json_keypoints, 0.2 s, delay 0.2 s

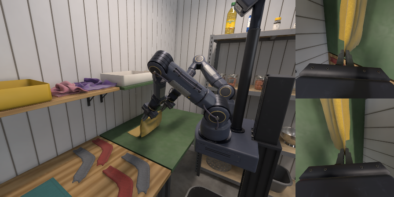R 521 -103 170, 59 -3 -81, 81 -4 59, 4. L 532 146 170, 58 -3 -81, -81 4 -58, 6. Base. Camera -37 904 585, 56 -79 -27, -82 -58 1
{"right": {"points": [450.8, -99.4, 267.7, 511.3, -102.1, 163.3, 530.8, -103.0, 177.5]}, "left": {"points": [462.1, 149.9, 267.1, 521.8, 146.4, 162.3, 542.6, 145.4, 177.3]}, "base": [0.0, 0.0, 0.000]}

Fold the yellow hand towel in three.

{"right": {"points": [410.6, -96.1, 251.5, 473.0, -98.9, 148.6, 489.1, -99.7, 160.3]}, "left": {"points": [422.8, 151.5, 252.5, 481.6, 148.8, 147.0, 503.5, 147.7, 162.8]}, "base": [-0.1, 0.0, 0.000]}
